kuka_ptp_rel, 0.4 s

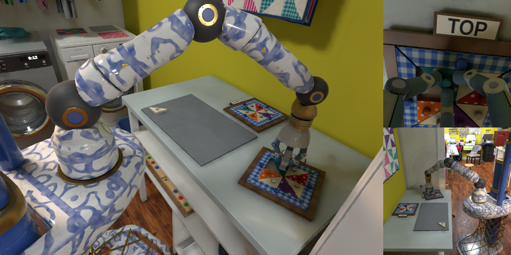R joints 35 54 -22 75 22 56 55, 442 -420 30, 0 0 -100, -44 -90 0, 18, tips 0 -17 146, 15 9 146, -15 8 146. Torso joints 505. Base. Camera -168 -445 520, 70 43 -57, 55 -83 4

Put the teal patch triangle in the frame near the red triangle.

PTP_REL {A1 -0.11, A2 -0.66, A3 -0.18, A4 0.02, A5 -0.19, A6 0.61, A7 0.10}
GRIP(22.7)
SET_thumb({thumb_x 0.0, thumb_y 1.6, thumb_z -1.0})
SET_index({index_x -2.0, index_y -1.7, index_z -1.0})
SET_middle({middle_x 1.9, middle_y -1.2, middle_z -0.8})
